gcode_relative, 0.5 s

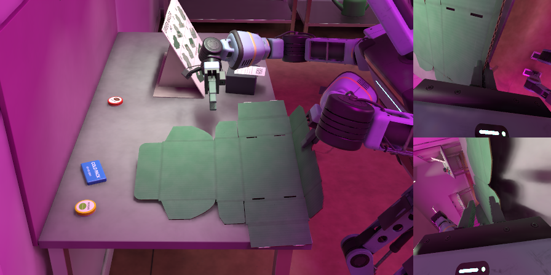R 599 -246 135, 3 89 -45, -6 -45 -89, 30. L 351 -38 110, 45 -21 -87, -89 -4 -45, 3. Base. Camera 742 1122 888, -8 -84 -54, -100 8 2

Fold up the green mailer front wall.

T1 G91 G1 X46.6 Y-3.7 Z-34.4 A7.6 B2.7 C-3.3 S50.4
T2 G91 G1 X-14.8 Y6.5 Z9.7 A-2.3 B0.5 C-1.0 S0.5
